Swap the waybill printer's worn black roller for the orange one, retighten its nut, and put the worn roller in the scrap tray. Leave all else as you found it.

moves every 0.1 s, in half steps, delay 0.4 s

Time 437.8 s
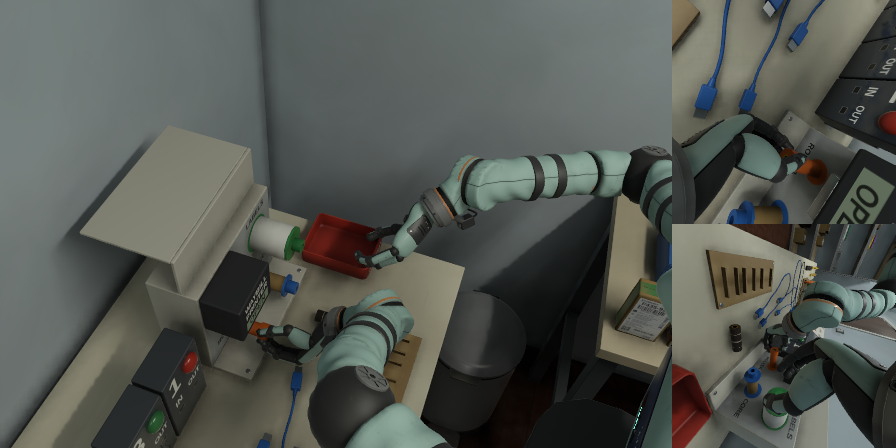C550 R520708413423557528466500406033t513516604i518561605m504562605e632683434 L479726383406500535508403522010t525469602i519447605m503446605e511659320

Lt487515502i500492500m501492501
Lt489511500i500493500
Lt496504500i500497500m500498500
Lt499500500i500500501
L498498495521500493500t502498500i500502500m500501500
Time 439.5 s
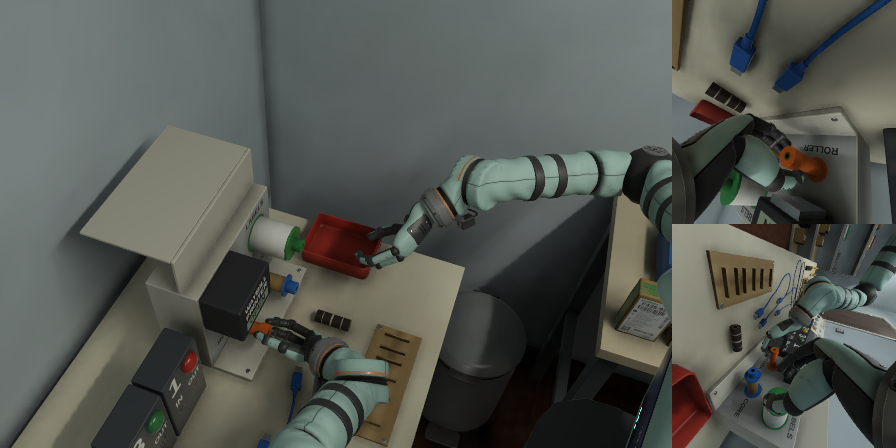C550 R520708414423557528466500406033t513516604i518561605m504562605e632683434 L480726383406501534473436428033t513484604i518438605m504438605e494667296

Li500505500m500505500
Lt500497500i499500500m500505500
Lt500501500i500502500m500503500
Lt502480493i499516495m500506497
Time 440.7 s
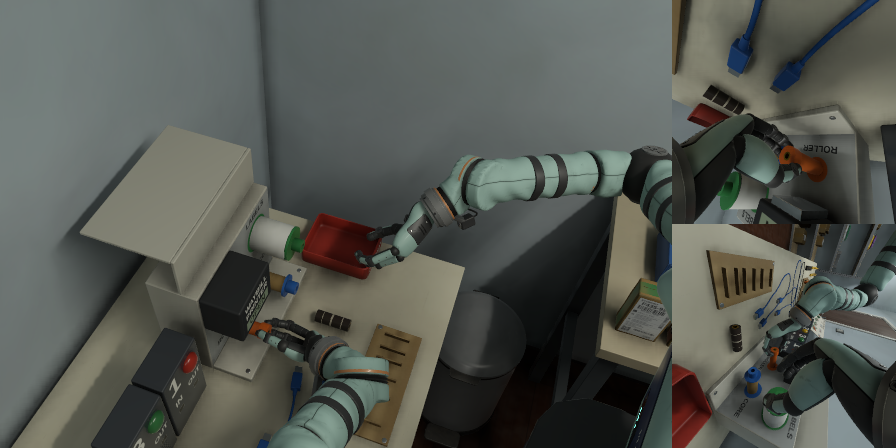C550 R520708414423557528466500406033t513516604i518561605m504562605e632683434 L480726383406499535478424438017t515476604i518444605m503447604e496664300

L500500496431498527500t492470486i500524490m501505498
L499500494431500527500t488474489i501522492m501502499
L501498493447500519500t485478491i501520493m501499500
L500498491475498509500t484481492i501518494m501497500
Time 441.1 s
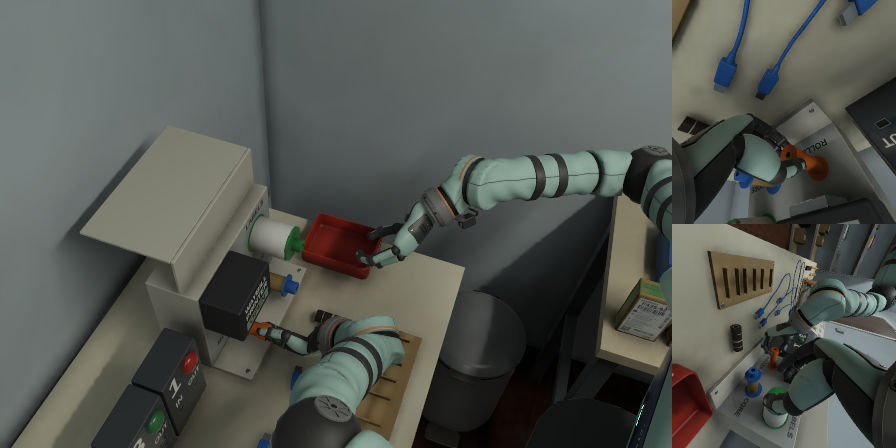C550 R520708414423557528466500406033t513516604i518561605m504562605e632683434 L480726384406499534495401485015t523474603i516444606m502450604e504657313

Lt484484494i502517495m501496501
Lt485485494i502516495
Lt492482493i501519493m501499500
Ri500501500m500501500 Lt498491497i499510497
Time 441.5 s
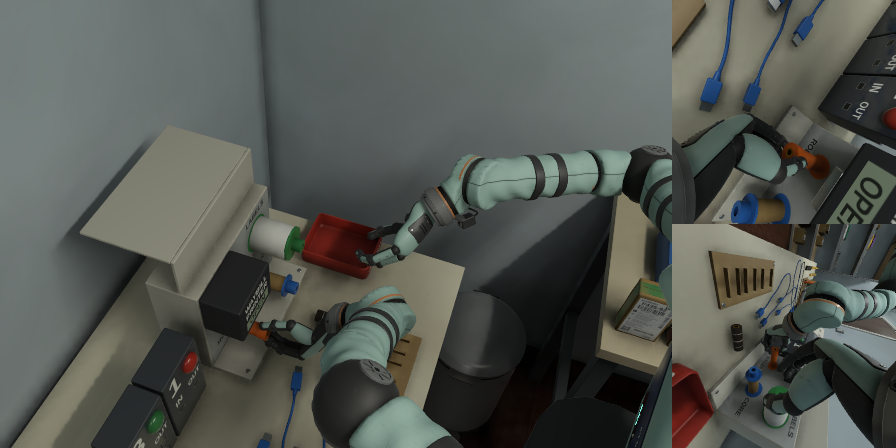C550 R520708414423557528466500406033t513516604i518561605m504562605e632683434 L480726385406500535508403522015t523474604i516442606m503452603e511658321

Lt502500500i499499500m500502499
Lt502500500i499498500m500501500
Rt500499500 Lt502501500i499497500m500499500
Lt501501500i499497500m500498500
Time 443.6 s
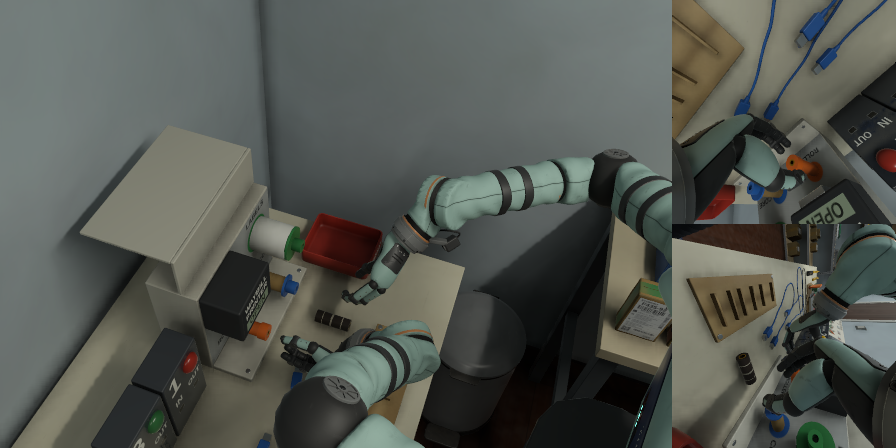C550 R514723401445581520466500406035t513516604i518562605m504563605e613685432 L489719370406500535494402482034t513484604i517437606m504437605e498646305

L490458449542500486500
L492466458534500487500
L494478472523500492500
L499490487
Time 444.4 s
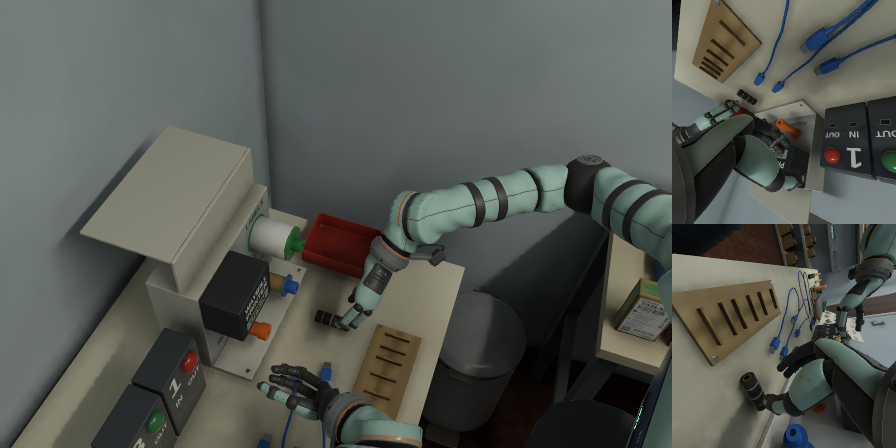C550 R512728396455588516467501406035t512516604i518562605m504563605e607686430 L485703350406500535474433430034t513484604i518437606m504437605e487644270

R498514501499500498500
R495532502497500499500
R492538501
R493536503500500500500
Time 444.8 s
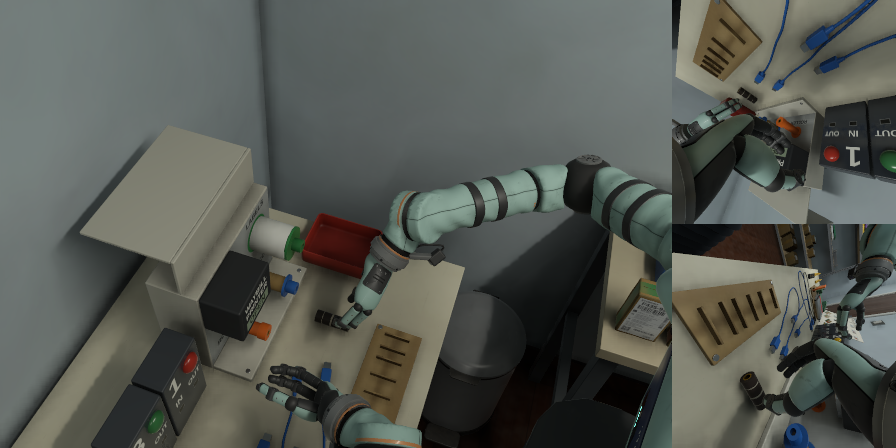C550 R512728396455588516467501406035t512516604i518562605m504563605e607686430 L485703350406500535475433430034t513484604i518437606m504437605e487644271

R494530501
R497520499
R500508500
hold
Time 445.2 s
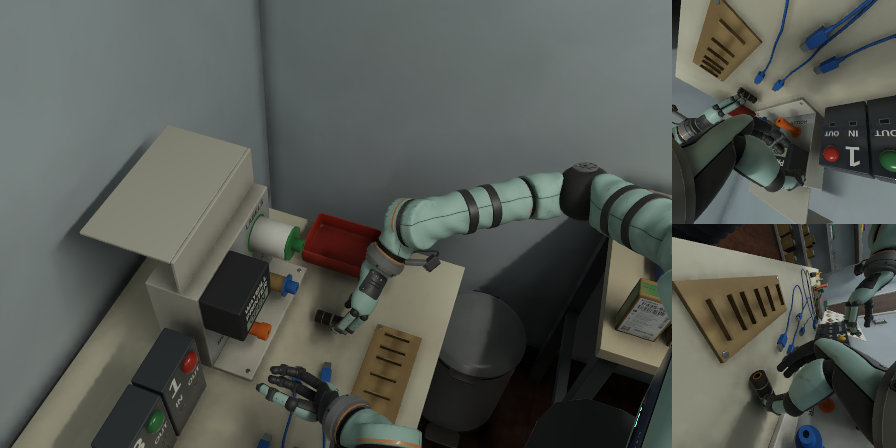C550 R511735397456589515467500406035t512516604i518562605m504563605e606690428 L485703350406500535475433430034t513484604i518437606m504437605e487644271

hold
hold
hold
hold
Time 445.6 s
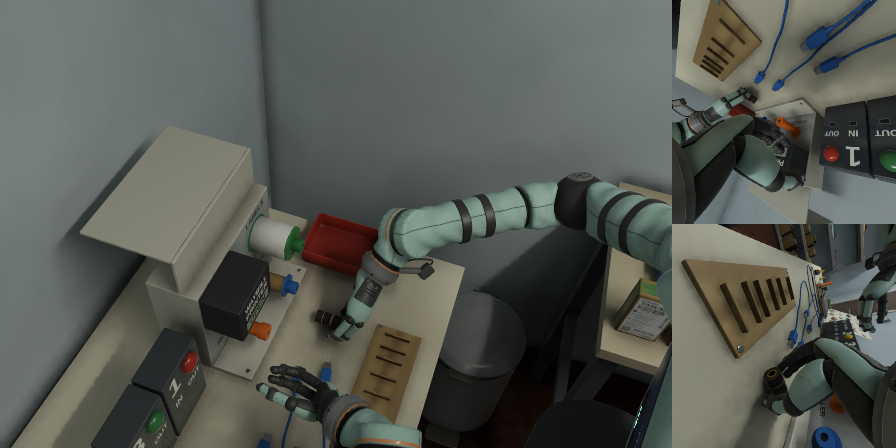C550 R510740397456589515467500406035t512516604i518562605m504563605e605692427 L485703350406499535475433430034t513484604i518437606m504437605e487644271

R502496499
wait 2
Rt500502500i500499500m500498500
Rt500504500i500496500m500496500
hold
Rt500504500i500496500m500496500
Rt500503500i500496500m500496500
Rt500503500m500496500
Rt500503500i500497500m500496500
Rt500503500i500496500m500496500
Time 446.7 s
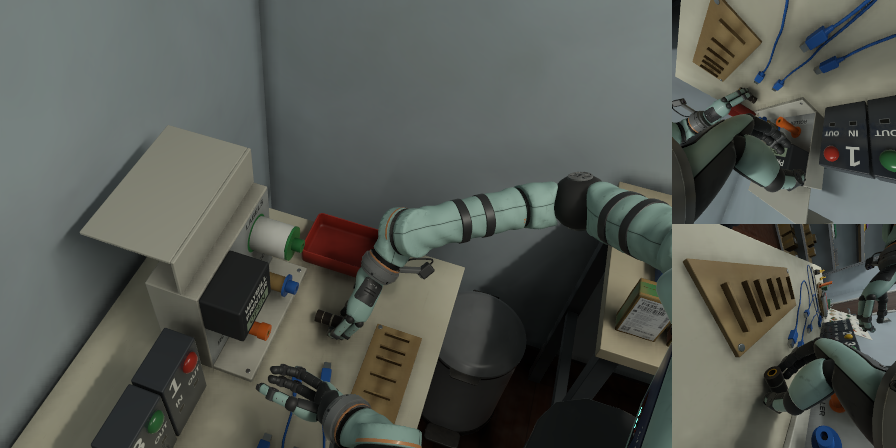C550 R510740397456589515467500406028t513519604i518559605m504560605e605692427 L485703350406500535475433430034t513484604i518437606m504437605e487644271

Rt500503500m500496500
Rt500499500i500496500m500496500
Rt500503500i500499500m499500500
Rt501510498i500496499m500499499
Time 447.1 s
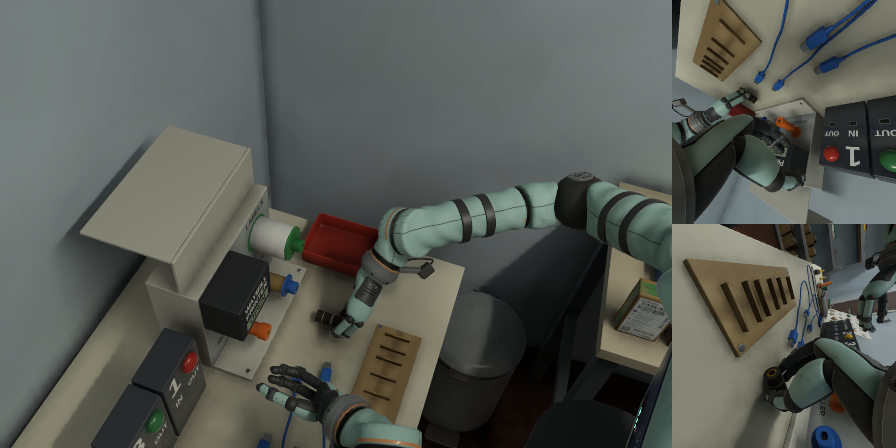C550 R510740397456589515467500406021t513522604i518555605m504555605e605692427 L485703350406500535475433430034t513484604i518437606m504437605e487644271

Rt502518495i499492497m500497498
Rt502518494i499491496m500495498
Rt501517494i499489496m500493498
Rt501516495i500488496
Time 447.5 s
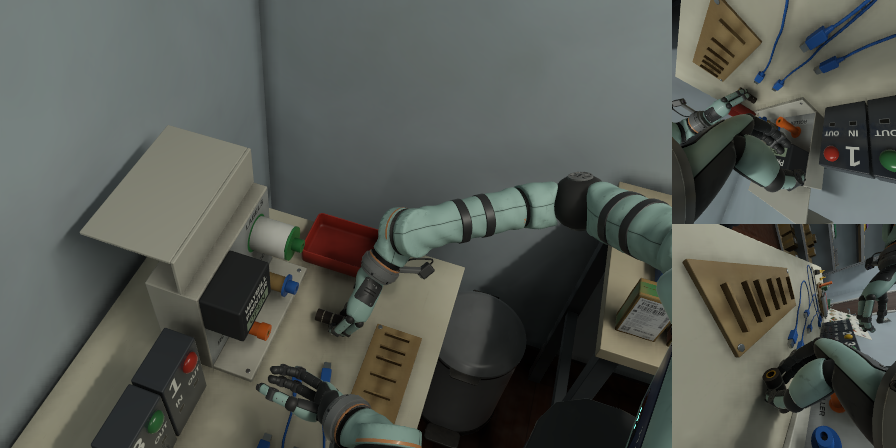C550 R510740397456589515467500406019t513522605i518553605m503553605e605692427 L485703350406499535475433430034t513484604i518437606m504437605e487644271

R501494497
R502482499
R502468499
R501454497
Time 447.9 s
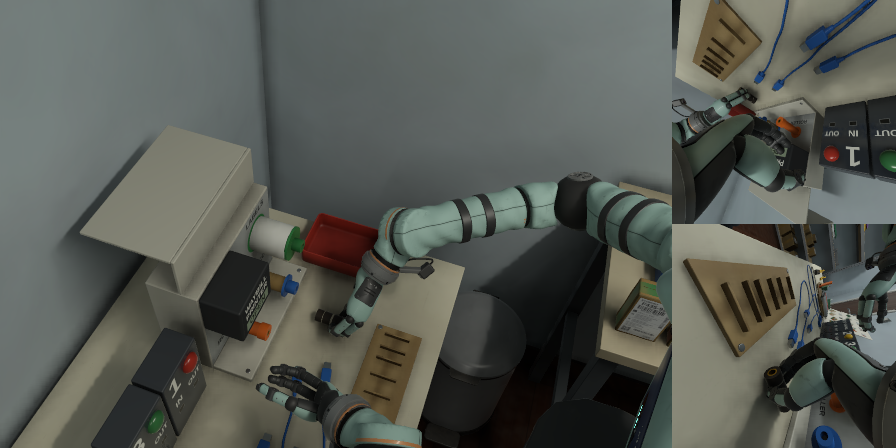C550 R510740397456589515467500406016t513525604i517554605m503553605e605692427 L485703350406500535475433430034t513484604i518437606m504437605e487644271

R501444502
R503444525500498500500
R506452552
R507472578500496500500
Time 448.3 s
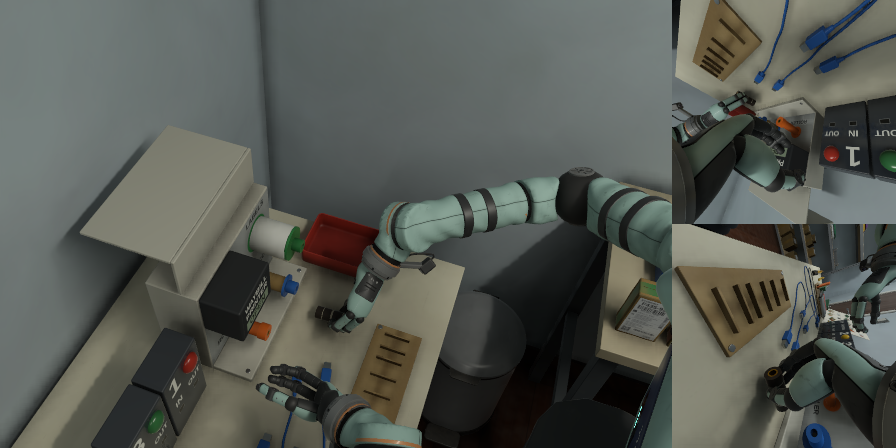C550 R510734397456589515467500406016t513525604i518553605m503552605e605689428 L485703350406499535475433430034t513484604i518437606m504437605e487644271

R508492595500494500500
R509502597500494500500
R509502593501494502500
R508500582503494501500
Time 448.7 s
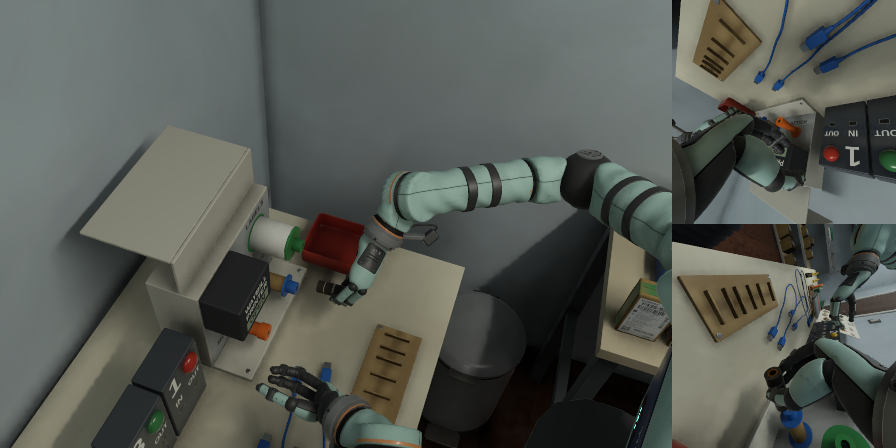C550 R510724408456589514469500405016t513525604i518553605m503552605e607683432 L485703350406499535475433430034t513484604i518437606m504437605e487644271

R506498567502496499500
R504498553502498499500
R505498540
R505498520
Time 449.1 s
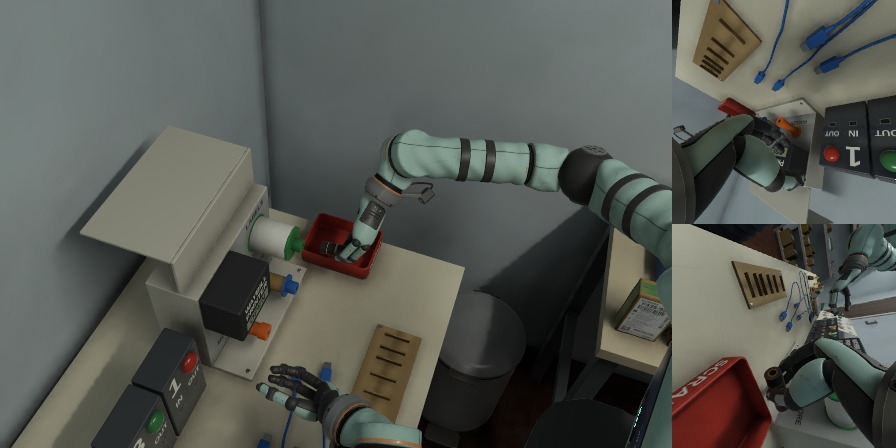C550 R511725429454588512474499403016t513525604i518553605m503552605e606682432 L485703350406500535475433430034t513484604i518437606m504437605e487644271

hold
R501496497
hold
R501500497
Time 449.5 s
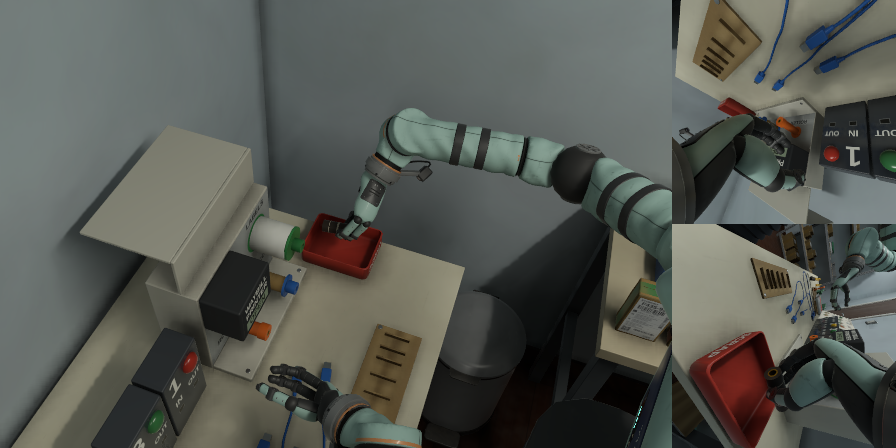C550 R512726438455588512475500403016t513525604i518553605m503552605e603681431 L485703350406500535475433430034t513484604i518437606m504437605e487644271

R498516496
R496532495500504500500
R496540495500506500500
R496540495501506502500
R496530495
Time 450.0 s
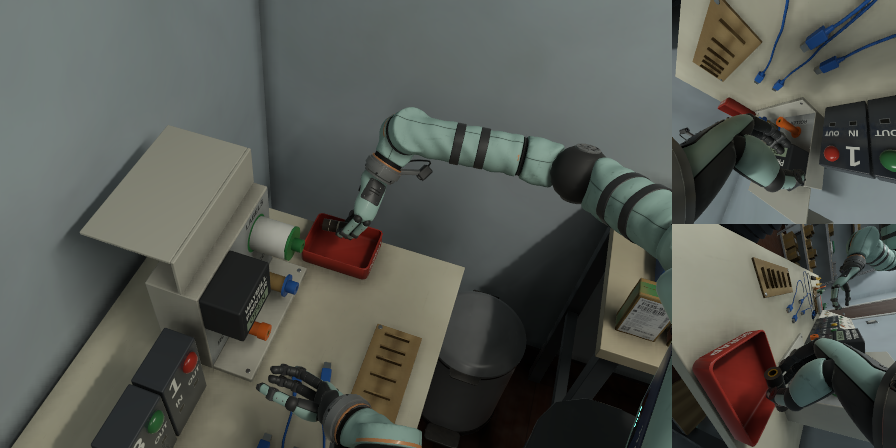C550 R512727439455588512475500403016t513525604i518553605m503552605e602682431 L485703350406499535475433430034t513484604i518437606m504437605e487644271

R498520496502502499500
R501510497
R501500497500502500500
hold
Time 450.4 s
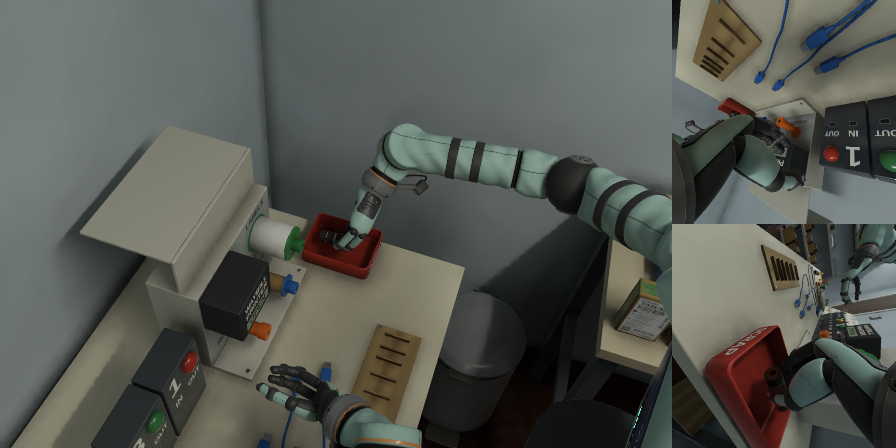C550 R510736438455588514471500404016t513525604i518553605m503552605e601686428 L485703350406500535475433430034t513484604i518437606m504437605e487644271

hold
Rt500512496i499492497m501495498
Rt500504499i500497499m500498499
Rt500499500i500501500m500501500
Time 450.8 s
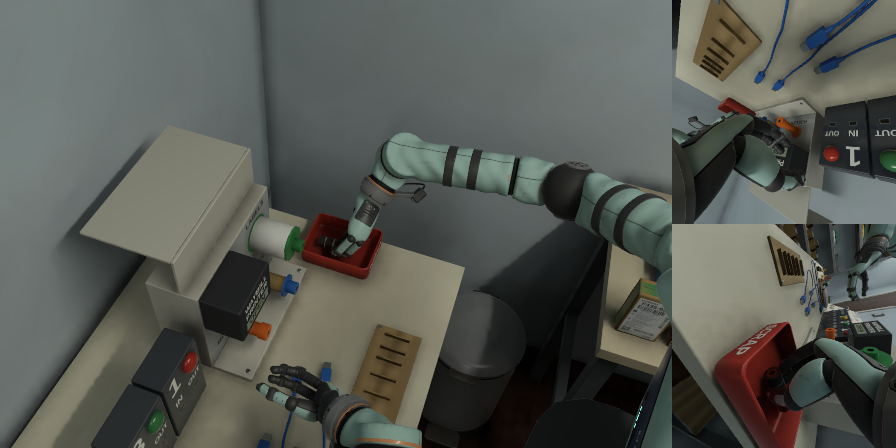C550 R510738438455588514470500405016t513525604i518553605m503552605e601687428 L485703350406499535475433430034t513484604i518437606m504437605e487644271

Rt500499500i500502500
Rt500499500i500502500m500502500
Rt500498500i500502500m500503500
Rt500495500i500505500m500508500
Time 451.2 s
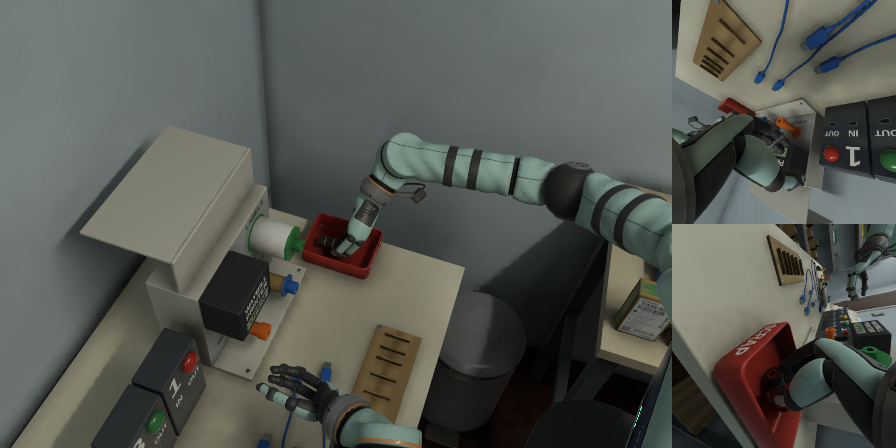C550 R510738438455588514470500405018t513523604i518554605m503553605e601687428 L485703350406500535475433430034t513484604i518437606m504437605e487644271

Rt500494500i500506500
Rt500496500
hold
R504494498
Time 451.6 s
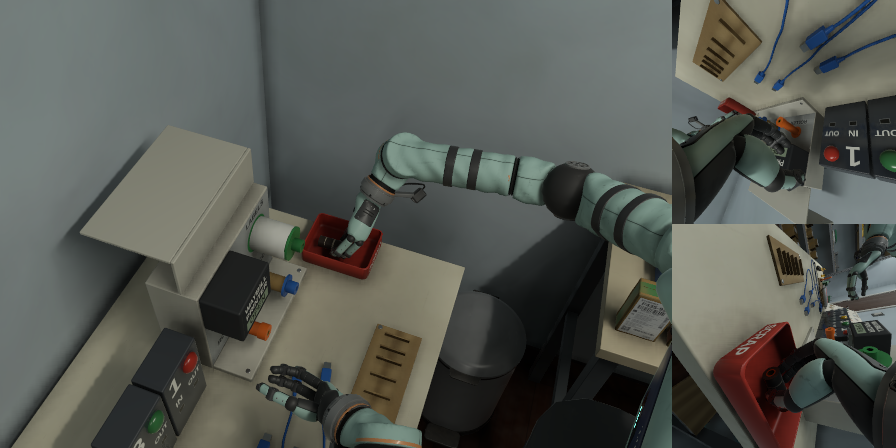C550 R510738438455588514470500405023t513521604i518557605m503557605e601687428 L485703350406499535475433430034t513484604i518437606m504437605e487644271

R504482498
R505466496
R505452496
R506442495
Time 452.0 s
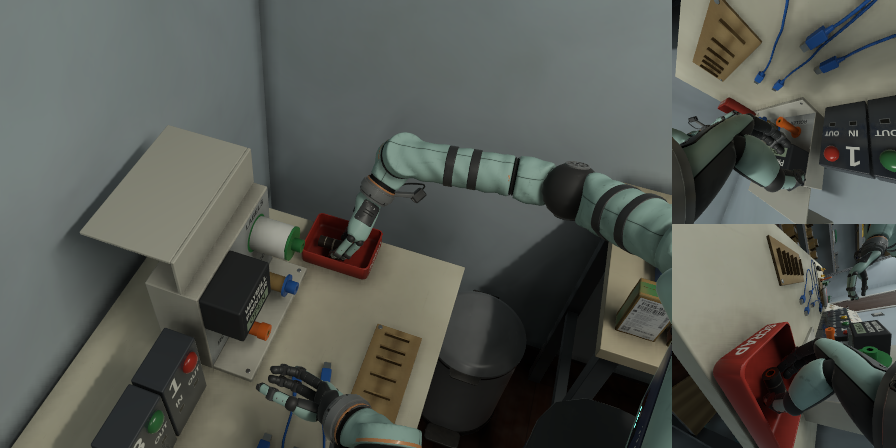C550 R510738438455588514470500405032t512517604i518561605m503562605e601687428 L485703350406500535475433430034t513484604i518437606m504437605e487644271

R507430497
R507422497e510460517
R506426495
R506434495
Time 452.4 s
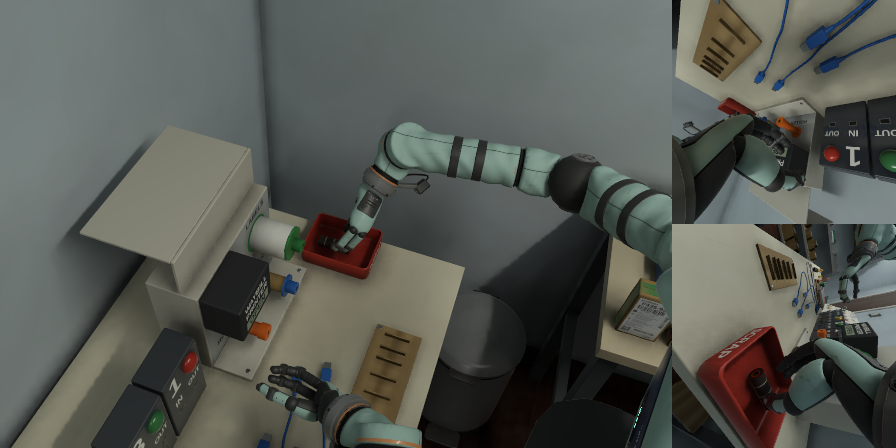C550 R511729437455588514470500405032t512517604i518561605m503562605e604683431 L485703350406499535475433430034t513484604i518437606m504437605e487644271

R507444497
R505456496
R503476497
hold
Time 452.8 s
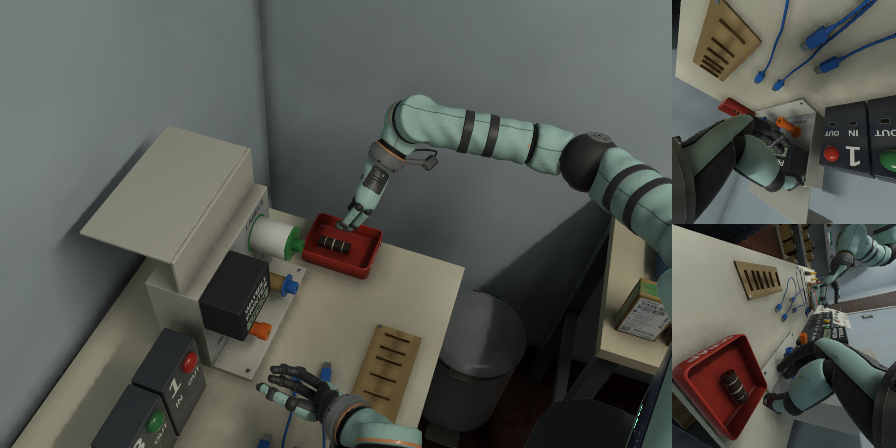C550 R512713437455588515470500405032t512517604i518561605m503562605e606675434 L485703350406499535475433430034t513484604i518437606m504437605e487644271

R501496497
hold
hold
hold
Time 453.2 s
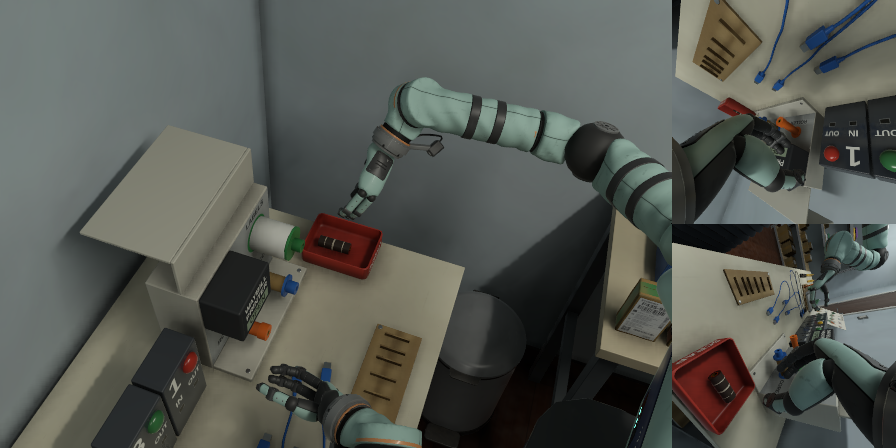C550 R513708437455588514470500405032t512517604i518561605m503562605e607673435 L485703350406499535475433430034t513484604i518437606m504437605e487644271

hold
hold
hold
hold
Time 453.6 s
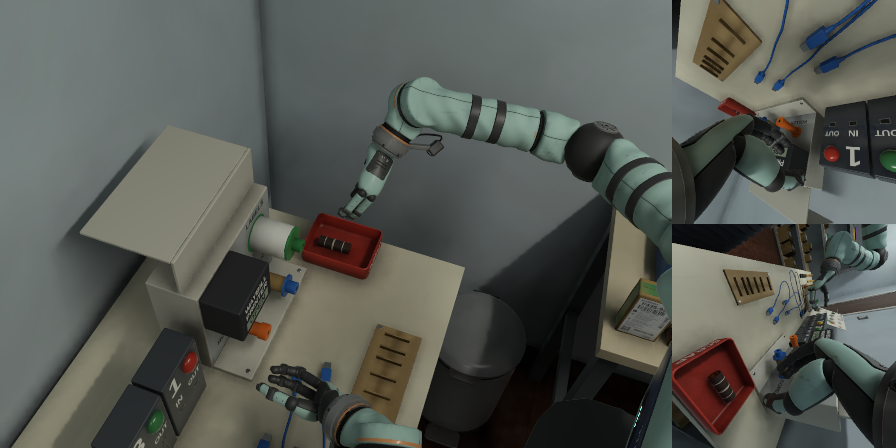C550 R513708437455588514470500405032t512517604i518561605m503562605e607673435 L485703350406499535475433430034t513484604i518437606m504437605e487644271

hold
hold
hold
hold
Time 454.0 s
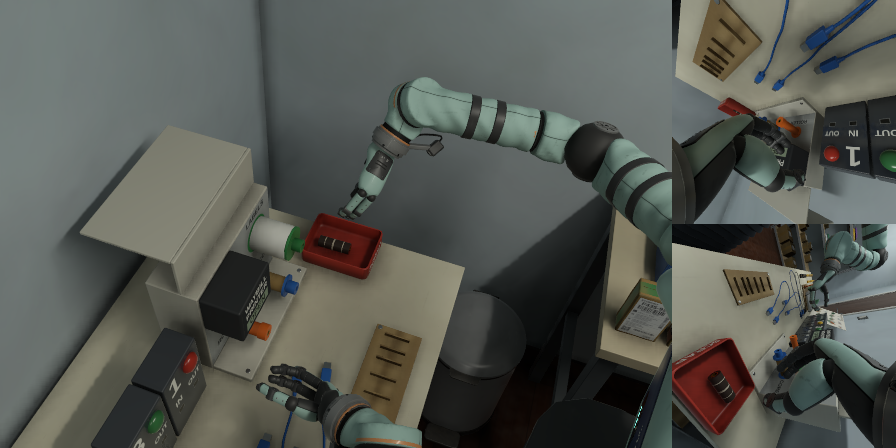C550 R513708437455588514470500405032t512517604i518561605m503562605e607673435 L485703350406499535475433430034t513484604i518437606m504437605e487644271

done
